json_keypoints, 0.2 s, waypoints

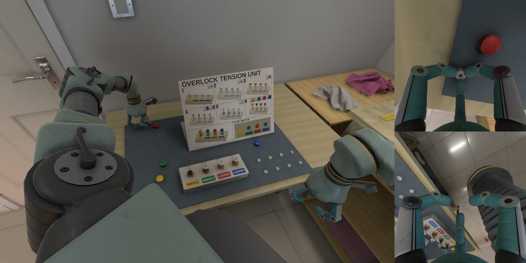R 464 2 137, 0 0 -100, -99 -12 0, 36, tips 0 -26 132, 23 13 133, -23 13 133. L 325 729 14, 0 0 -100, 32 -95 0, 15, tips 0 16 132, 13 -7 131, -14 -8 132. Base. Head 47 46. Camera 81 62 664, 47 50 -73, 73 -68 0
{"right": {"points": [464.0, 1.7, 257.3, 492.5, 4.9, 137.4, 436.5, -1.8, 137.2], "thumb": [0.0, -26.2, 132.5], "index": [22.9, 12.8, 132.6], "middle": [-22.7, 13.1, 132.7]}, "left": {"points": [324.6, 729.4, 134.4, 330.4, 712.6, 14.4, 319.0, 745.9, 14.4], "thumb": [0.0, 15.9, 131.6], "index": [13.4, -7.5, 131.4], "middle": [-13.6, -7.8, 131.9]}, "base": [0.0, 0.0, 0.000], "head": [0.819, 0.811]}

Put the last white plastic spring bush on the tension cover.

{"right": {"points": [464.0, 1.4, 257.4, 492.5, 4.7, 137.5, 436.4, -2.0, 137.3], "index": [22.8, 12.2, 132.5], "middle": [-23.0, 13.4, 132.6]}, "left": {"points": [324.7, 725.4, 162.1, 328.1, 715.5, 42.2, 321.3, 734.8, 42.1], "thumb": [0.0, 12.8, 129.6], "index": [8.4, -4.5, 128.4], "middle": [-7.4, -4.3, 127.8]}, "base": [0.1, 0.0, 0.000]}
